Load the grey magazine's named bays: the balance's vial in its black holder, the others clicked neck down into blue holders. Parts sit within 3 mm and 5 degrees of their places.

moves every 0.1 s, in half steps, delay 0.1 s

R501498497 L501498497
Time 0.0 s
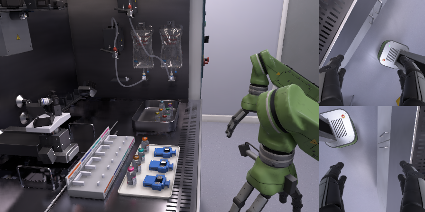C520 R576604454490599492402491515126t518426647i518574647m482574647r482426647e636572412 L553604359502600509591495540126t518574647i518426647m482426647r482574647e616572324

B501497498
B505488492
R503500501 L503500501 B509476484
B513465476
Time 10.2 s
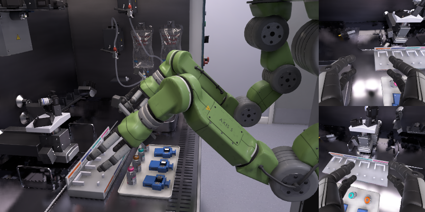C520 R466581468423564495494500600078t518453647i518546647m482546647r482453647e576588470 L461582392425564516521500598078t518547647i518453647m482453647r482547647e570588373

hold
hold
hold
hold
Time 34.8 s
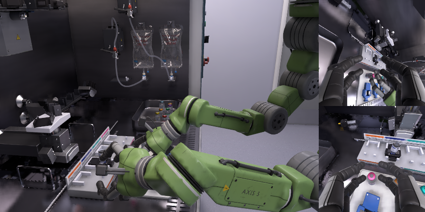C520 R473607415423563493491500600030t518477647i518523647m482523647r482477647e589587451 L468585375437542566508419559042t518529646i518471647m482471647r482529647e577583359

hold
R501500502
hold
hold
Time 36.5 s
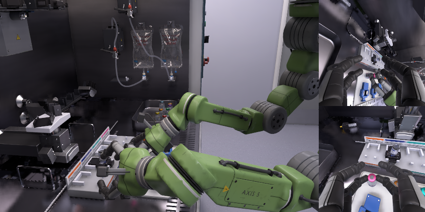C520 R472603415423563490491505600030t518477647i518523647m482515646r482485646e589586451 L468585377437539567506416554044t518530646i518470647m482470647r482530647e577583359

R507434526460508500500 L507500529523496492500
R508458535453508497500 L508498531525496491500
R508476542450510499500 L509500532525496491500
R506486543450510499500 L509500532523496492500
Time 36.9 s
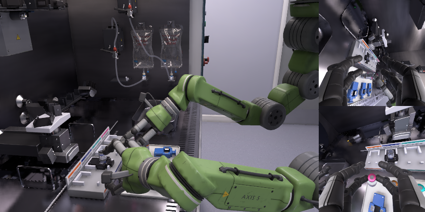C520 R473591419423559478497531595030t518477647i518523647m482515646r482485646e589585456 L469585382438532571500409541045t518531646i518470647m482470647r482530647e579584360

R509492544450510499500 L508500535525496494500
R509492544450510499500 L510500541526496493500
R509494544450510499500 L511500547525496491500
R508494542450510499500 L513500554523496492500
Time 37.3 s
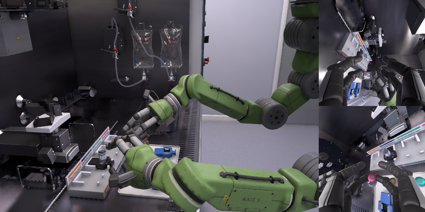C520 R475589430421547461505568573030t518477647i518523647m482515646r482485646e595587462 L471585391437521575492402520045t518531646i518470647m482470647r482530647e583586363

R508494542450510499500 L514500560520496494500
R508494542450510499500 L514498562516498495500
R508494542451510501500 L514498562511498498500
R510494541451510501500 L512500563
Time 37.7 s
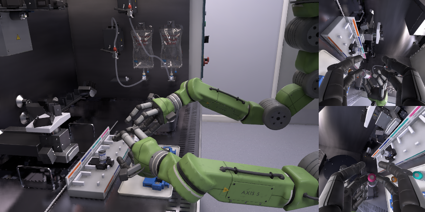C520 R476587439418532452511591541030t518477647i518523647m482515646r482485646e600590466 L473585404436513576487401506045t518531646i518470647m482470647r482530647e588588366

R509494540451508501500 L514500562504500500500
R508494538452508500500 L514498560504500500500
R507496529464508499500 L512500545503500498500
R506496517477506501500 L508498531
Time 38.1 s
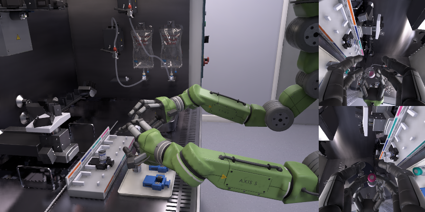C520 R477586447415515450514599506030t518477647i518523647m482515646r482485646e605592468 L475586418436511576486401503045t518531646i518470647m482470647r482530647e592588369

R504496510488502500500
R502498503496500500500 L504498502
hold
hold
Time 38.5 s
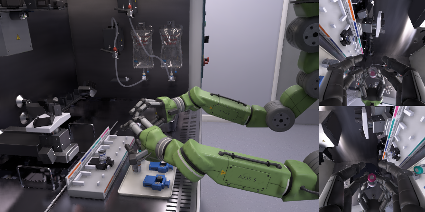C520 R477585449414510450514599497030t518477647i518523647m482515646r482485646e606593468 L475585421436511576486401503045t518531646i518470647m482470647r482530647e592588369

hold
hold
R503498498
hold
hold
R502498499
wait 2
L502498506
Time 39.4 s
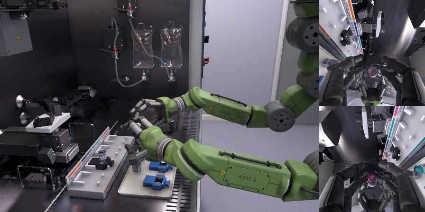C520 R477585449414510450513599498030t518477647i518523647m482515646r482485646e606593468 L475585421436511576486401503045t518531646i518470647m482470647r482530647e592588369

L501498513
L501498523501498502500
L500498531
L502498532500498500500
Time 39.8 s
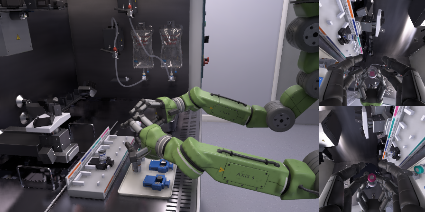C520 R477585449414510450513599498030t518477647i518523647m482515646r482485646e606593468 L475585424435511575486401502045t518531646i518470647m482470647r482530647e592588370

L500496531500498500500
L501496523
L502498515
L503498508
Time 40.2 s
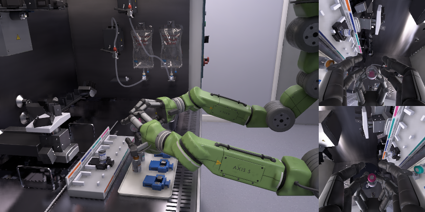C520 R477585449414510450513599498030t518477647i518523647m482515646r482485646e606593468 L475585430434511575486401502045t518531646i518470647m482470647r482530647e591588371

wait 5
L503498498
hold
hold
hold
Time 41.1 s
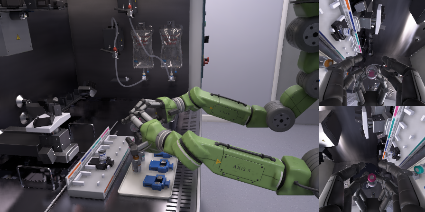C520 R477585449414510450513599498030t518477647i518523647m482515646r482485646e606593468 L475585431434511575486401502045t518531646i518470647m482470647r482530647e591588371

Lm500511501r500488501
Lm500518496r500482496
Lm500518496r500481495
Lm500518494r500481493
Lm500519492r500481492
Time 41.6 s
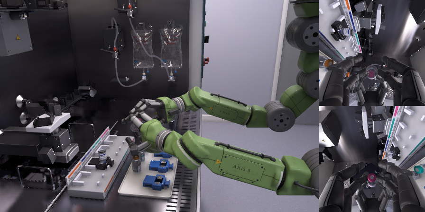C520 R477585449414510450513599498030t518477647i518523647m482515646r482485646e606593468 L475585431434511575486401502045t518531646i518470647m482480646r482520646e591588371

hold
hold
Lm500518493
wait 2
Rm500511499r500489499
Rm500509498r500491498
Rm500509498r500491498
Rm500508500r500492500 L502498499
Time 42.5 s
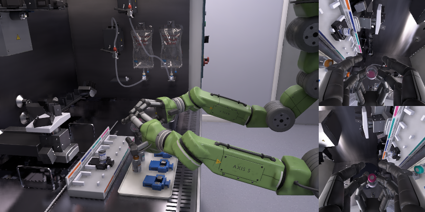C520 R477585449414510450513599498030t518477647i518523647m482520645r482480644e606593468 L475585431434511575486401502045t518531646i518470647m482480646r482519646e591588371

Rm500503502r500497502
Rm500500502r500500502
Rm500498502r500502502
hold
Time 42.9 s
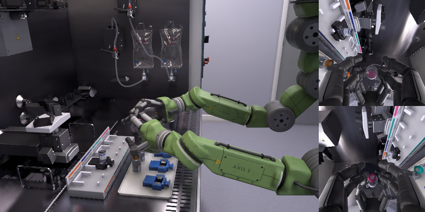C520 R477585449414510450513599497030t518477647i518523647m482526646r482474645e606593468 L475585431434511575486401502045t518531646i518470647m482480646r482519646e591588371

hold
hold
R508498512 L504498491
R516498528 L505498482497500502500
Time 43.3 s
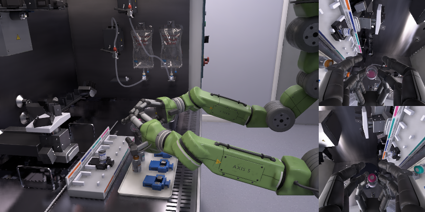C520 R477585449414510450513599497030t518477647i518523647m482525647r482475647e606593468 L475585430434511575486401502045t518531646i518470647m482480646r482519646e591588371

R526498552504500500500 L514500489484504508500
R532498572513498499500 L524502504468508513500
R528496577528496499500 L528500518459510517500
R520494573539494499500 L527500530457510518500
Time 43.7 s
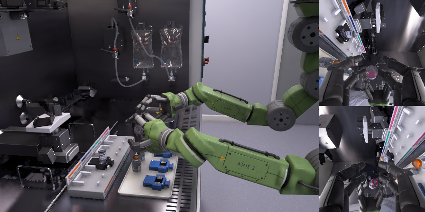C520 R482585459414513450514599502030t518477647i518523647m482525647r482475647e608593470 L477585429436517575492401515045t518531646i518470647m482480646r482519646e593588370

R513494561547492499500 L527502535457512518500
R509494551548492498500 L527502535454512517500
R507494545550494497500 L529500534454512517500
R508494542550494497500 L529500534457512518500
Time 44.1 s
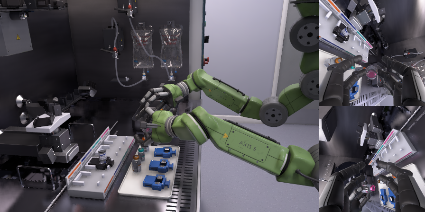C520 R485585473417529453513593534030t518477647i518523647m482525647r482475647e604590473 L483586436439533572507412547045t518531646i518470647m482480646r482519646e593585372

R508494542548494498500 L529500534457512518500
R508492542548494498500 L530500536457512518500
R508494542547492496500 L530500536457510518500
R508496542547492496500 L527502535456510516500
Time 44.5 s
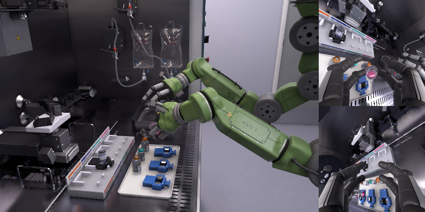C520 R486584485420548464511571570030t518477647i518523647m482525647r482475647e600588476 L490587445439549562525438574045t518531646i518470647m482480646r482519646e593583374

R506494543548494498500 L528500537456512516500
R508494542548494498500 L530502536457512518500
R508494542547494499500 L529502534457512518500
R507496541547494499500 L529504534457512518500
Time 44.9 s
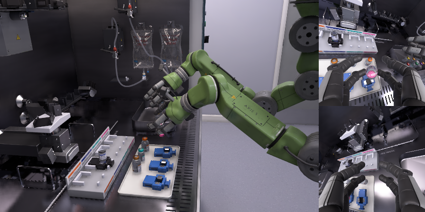C520 R488584495422560480508541591030t518477647i518523647m482525647r482475647e596585478 L495589453436560548538470588045t518531646i518470647m482480646r482519646e592581378

R509498540548494498500 L527520531460510516500
R508496538546494497500 L522536527468508513500
R507496529535496499500 L514544515483504506500
R504496517523498499500 L507546503494502502500
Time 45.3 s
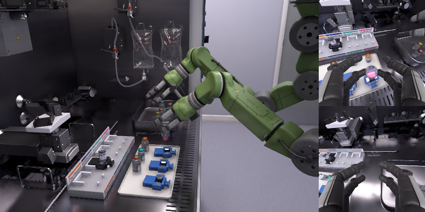C520 R489583505423564497503508600030t518477647i518523647m482525647r482475647e595585478 L500594459432564536546499589045t518531646i518470647m482480646r482519646e591580383

R502498506512498500500 L503536498
R502498499504500500500 L502524496
R503498498 L502512496
hold
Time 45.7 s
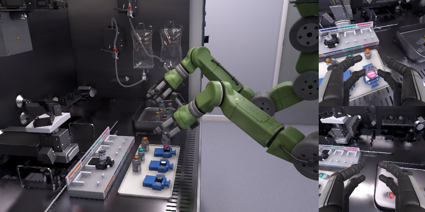C520 R489583506424565502502500600030t518477647i518523647m482525647r482475647e595586478 L500602459432565535546500589045t518531646i518470647m482480646r482519646e592582382

L502498499
R502498499
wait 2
L502500496
L505504497502502499500
